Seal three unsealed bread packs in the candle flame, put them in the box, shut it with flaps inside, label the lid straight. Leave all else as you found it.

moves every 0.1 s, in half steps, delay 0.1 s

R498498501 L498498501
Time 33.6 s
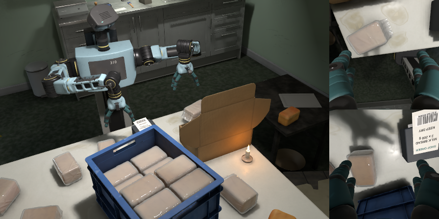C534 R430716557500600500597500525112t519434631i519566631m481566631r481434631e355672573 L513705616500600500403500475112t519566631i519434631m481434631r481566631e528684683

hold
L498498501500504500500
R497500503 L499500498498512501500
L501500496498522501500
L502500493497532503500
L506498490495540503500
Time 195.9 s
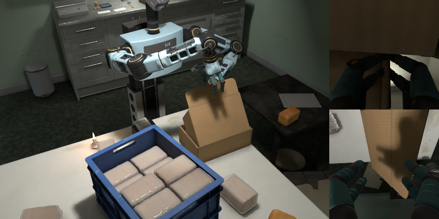C534 R542674553514599506462499593070t518457631i519543631m481543631r481457631e462644554 L576726575546523414587508549000t518511629i519499628m481495630r481508631e588689685

R486550539493496506500
R477546547486500510500
R477550547480502511500 Lt500483492r500459465
R482558540472502510500
R485566531464502505500i500502501
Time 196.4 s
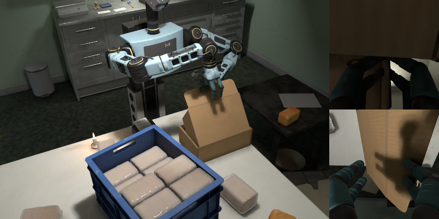C534 R540684560509600499460505591067t518457631i519540630m481543631r481457631e461647553 L576727575546523415587508549000t518511629i519499628m481495630r481507631e588689685

R490572517458502499500i500503501
R497574503456500491500i500504501
R505572486461500488500
R507566473472500489500m500500501
R506548476483500492500
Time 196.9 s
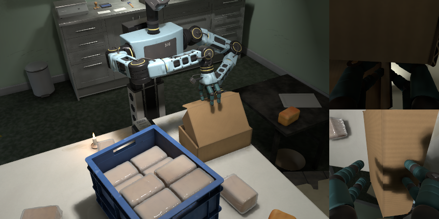C534 R540697562511596473461529587071t518457631i519544631m481544631r481457631e461649553 L576726575547522414587507549000t518512629i519499628m481495630r481507631e588690684

R502528483
hold
hold
hold
Ri500499500 Lt500487494i500522484m500525484r500467476
Lt500495498i500508496m500509496r500487494
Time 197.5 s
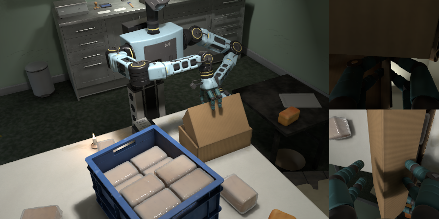C534 R541702559513594469461534586072t518457631i519544631m481544631r481457631e461651552 L576726575547523415587507549000t519512629i519499628m481495630r481507631e588689684

Rm500499500 Lt500501500i500499500m500499500r500501500
Ri500498500 Lt500503500i500497500m500497500r500503500
Lt500505500i500495500m500495500r500504500
Rm500499500 Lt500507500i500487501m500489500r500509499
Lt500507501i500488502
Rm500499500 Lt500501501i500490502r500505500
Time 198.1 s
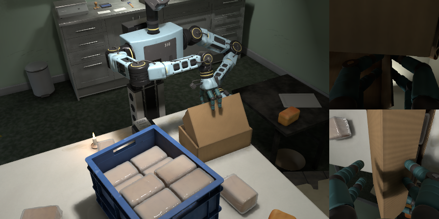C534 R541702559513594469461534586071t518457631i519544631m481543631r481457631e461651552 L576726575547523415587507549013t519519630i519490629m481487630r481515631e588689684

Ri500498500 L495500505499502498500t500498501
L487500530501512496500m500499501
Rm500498500 L479500560502522493500
L471500584504530491500
L475498594503534489500t500506500i500493500m500494500r500506500
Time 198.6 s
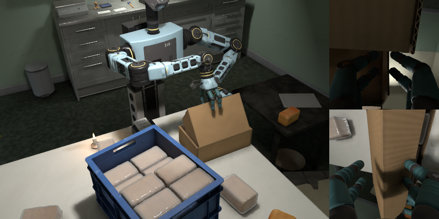C534 R541702559513594469461534586071t518457631i519544631m481543631r481457631e461651552 L574726580541523412590505543019t519518631i519483631m481482631r481518631e588687688

Ri500498500m500498501 L511490586502540491500t500518500i500481500m500482500r500518500
L553482573501544496500t500523500i500476500m500476500r500524500
L596478557501542498500t500518500i500481500
L620480545506532498500
L611482522517516502500
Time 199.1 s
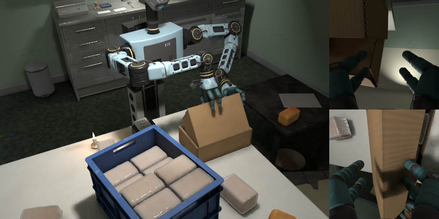C534 R541702559513594469461534586070t518457631i519543631m481543631r481457631e461651552 L580723595518521404598501518065t519541631i519460631m481460632r481540631e588666704

L589484501530502502500
Ri500498501 L564484483538492504500
L545484475541490506500
L528484472537490507500
Rm500499500 L517486471533492506500
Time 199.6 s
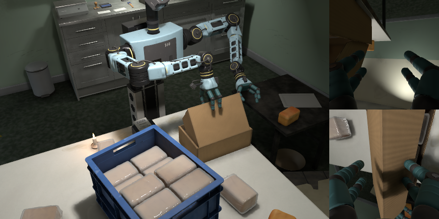C534 R541702559513594469461534586070t518457631i519543631m481543631r481457631e461651552 L597721595517541410598499518069t519543631i519458631m481457631r481543631e586656708

L513488470531492506500
Ri500498500 L513490470530492504500
L516492469533490506500
L522498459535490507500
L525508446540490510500
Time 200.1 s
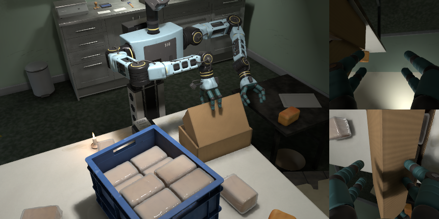C534 R541702559513594469461534586070t518457631i519543631m481543631r481457631e461651552 L602720589521559422597498525070t519543631i519457631m481457631r481543631e589658703

L523516430543492513500
L524526403548492516500
L529536370553488519500
Rm500499500 L533540351557486520500
L530542343558484517500
